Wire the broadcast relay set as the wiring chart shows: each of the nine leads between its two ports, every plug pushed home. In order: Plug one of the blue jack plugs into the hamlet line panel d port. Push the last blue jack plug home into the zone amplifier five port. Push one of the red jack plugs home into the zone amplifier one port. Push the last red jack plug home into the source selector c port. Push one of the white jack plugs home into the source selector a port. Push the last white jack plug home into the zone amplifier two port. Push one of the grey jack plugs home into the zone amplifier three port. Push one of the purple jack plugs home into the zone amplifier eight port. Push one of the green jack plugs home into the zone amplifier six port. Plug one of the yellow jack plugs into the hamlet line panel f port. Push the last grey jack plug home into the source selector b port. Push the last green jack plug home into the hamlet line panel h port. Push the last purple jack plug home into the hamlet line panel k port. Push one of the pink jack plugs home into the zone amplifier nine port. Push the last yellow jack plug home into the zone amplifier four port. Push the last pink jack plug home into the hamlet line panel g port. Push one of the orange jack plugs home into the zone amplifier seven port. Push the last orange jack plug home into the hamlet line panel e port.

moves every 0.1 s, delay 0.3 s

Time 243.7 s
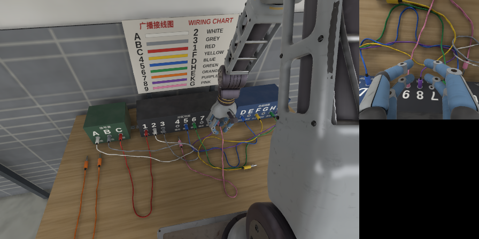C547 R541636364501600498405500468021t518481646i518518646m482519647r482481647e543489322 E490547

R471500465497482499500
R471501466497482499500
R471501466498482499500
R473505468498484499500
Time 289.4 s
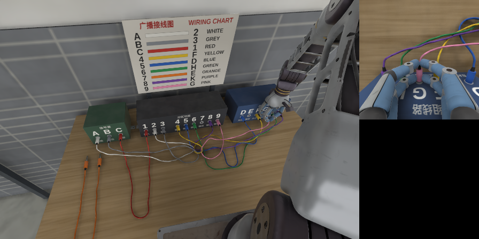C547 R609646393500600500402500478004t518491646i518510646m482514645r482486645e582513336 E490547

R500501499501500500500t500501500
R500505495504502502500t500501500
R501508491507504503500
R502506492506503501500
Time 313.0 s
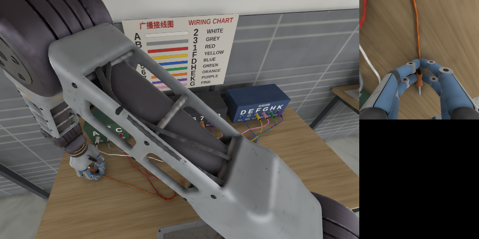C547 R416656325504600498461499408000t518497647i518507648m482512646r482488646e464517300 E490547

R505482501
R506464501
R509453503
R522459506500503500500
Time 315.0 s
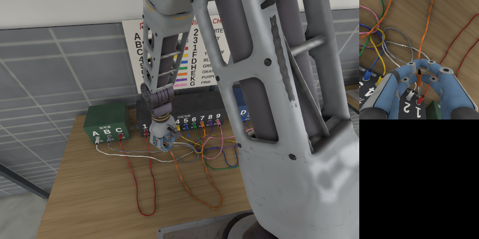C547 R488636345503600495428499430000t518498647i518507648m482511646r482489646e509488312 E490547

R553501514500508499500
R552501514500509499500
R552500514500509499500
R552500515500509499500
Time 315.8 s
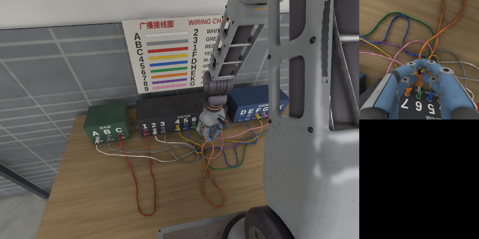C547 R533636357502600494413499451000t518498647i518507648m482511646r482489646e537488320 E490547

R552501514500509499500
R552501514500509500500
R552500514500509500500
R551502515500509499500
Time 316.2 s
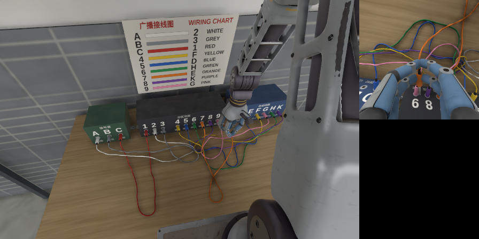C547 R556636363501600493407499463000t518498647i518507648m482511646r482489646e550490323 E490547

R547506515500508499500
R538513515500506499500
R526519514
R515522512
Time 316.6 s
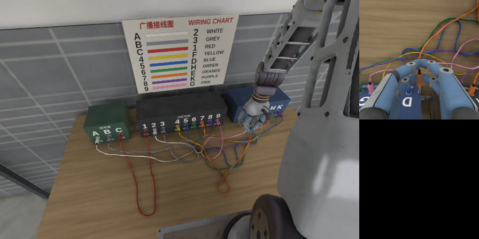C547 R578637370500600493403499476000t518498647i518507648m482511646r482489646e564494325 E490547

R509521510t501531478
R504514506
R501506502
hold
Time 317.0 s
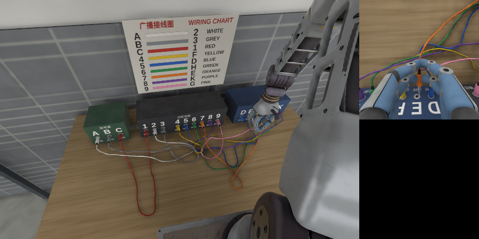C547 R590644375500600493402499481000t518498647i518507648m482511646r482489646e572502331 E490547

hold
hold
hold
hold
hold
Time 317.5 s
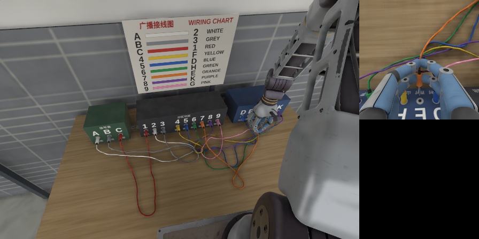C547 R591648377501600493402499481000t519498647i518507648m482511646r482489646e573505333 E490547

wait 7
R500498501501500500500
R499496502
R499497503501499500500
R499499503
R500500504
R499500505
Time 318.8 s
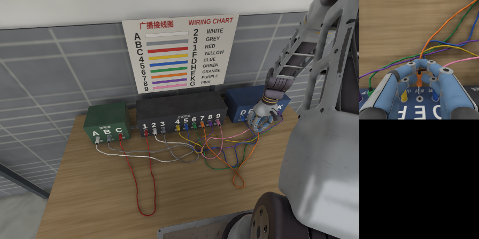C547 R591647377501600494402500481000t519498647i518507648m482511646r482489646e573504333 E490547

R499500508
R498499510
R498500512
R498499513
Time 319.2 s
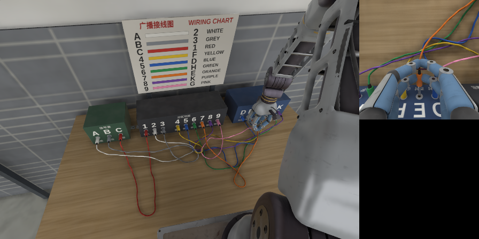C547 R590647379501600494402500480000t519498647i518507648m482511646r482489646e572505333 E490547

R498499515
R497499518500500500500
R497499516
R498498516
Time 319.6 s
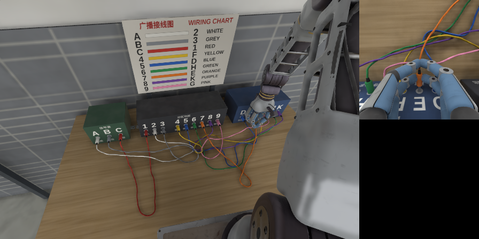C547 R590646384501600494402500480000t519498647i518507648m482511646r482489646e571507335 E490547

R499499510
hold
R500500503
R501500499
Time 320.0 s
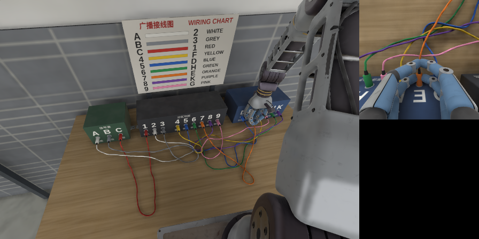C547 R589646388501600492402499480000t519498647i518507648m482511646r482489646e570509337 E490547

R500500498
R500500499
hold
hold
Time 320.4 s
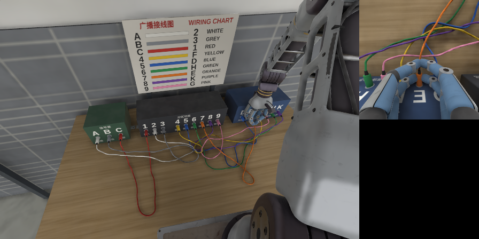C547 R589646388501600493402500480000t519498647i518507648m482511646r482489646e571508337 E490547

hold
Rt500530478i500456465m500460472r500541472
R500499499t500521485i500466476m500469481r500532481
Rt500501495i500490492m500489494r500511494
R500496499t500486500i500509498m500505500r500495500
R500487498t500485501i500512500m500507501r500493501
R501475495t500494502i500505501m500501501r500500501
R502464492t500497501i500504501m500502501r500498501
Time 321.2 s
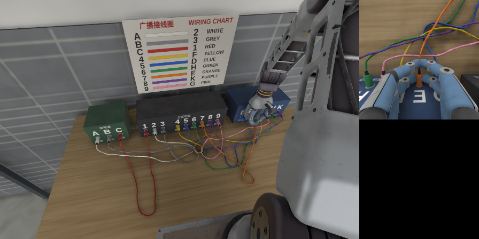C547 R589646387501600494402500480000t518495645i518506646m482512646r482488646e571508337 E490547

R502455489t500497500i500504500m500503500r500497500
R503451485500501500500t500492500i500508500m500507500r500493500
R503452483501501500500t500490500i500511500m500510500r500490500
R504453481502500500500t500489500i500512500m500511500r500489500
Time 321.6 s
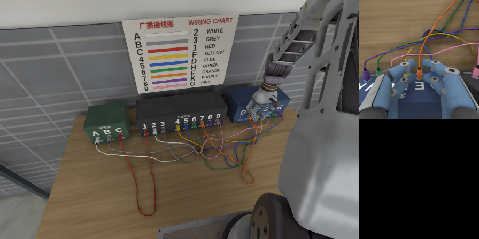C547 R590634385501600494402500480013t518486647i518514646m482515647r482485647e569502331 E490547

R504453480502500500500t500489500i500512500m500512500r500488500
R504453480501500501500t500488500i500512500m500512500r500488500
R503453480501500501500t500488500i500512500m500512500r500488500
R504453480t500489500i500512500m500512500r500488500
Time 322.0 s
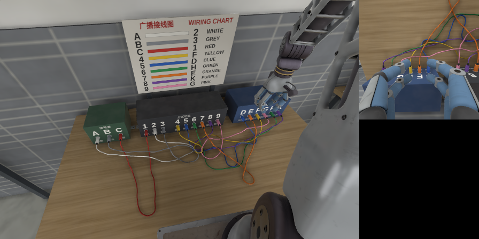C547 R591613377501600497402500481036t518474647i518526646m482526647r482474647e566488317 E490547

R503456480501500500500
R503465484501501500500t500496500
R502475489501501501500
R501488495
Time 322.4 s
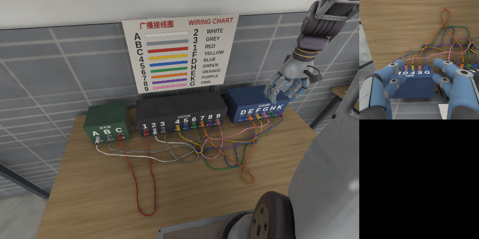C547 R593593369500600499402500481064t518460647i518539646m482539647r482461647e562477300 E490547

hold
hold
hold
hold
